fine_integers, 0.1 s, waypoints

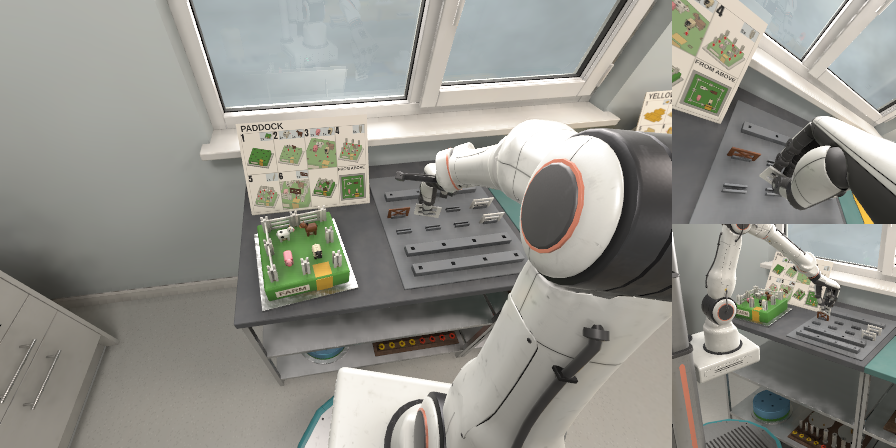R 653 -16 123, 2 -4 -100, 99 -10 3, 0, tips 22 54 176, 34 74 178, 9 74 178, -14 60 80, -31 59 72. Base. Camera 18 168 744, 64 9 -76, 14 -99 0
65254,-1590,12310,22996,20704,-170,0,2155,5443,17596,3410,7402,17773,924,7412,17778,-1446,6050,7954,-3113,5908,7193,0,0,0

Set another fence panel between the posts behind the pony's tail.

64046,2359,13058,24484,18762,-341,0,2243,6303,17336,3291,6955,17607,876,6965,17575,-1480,6086,7930,-3049,5904,7175,26,36,-1
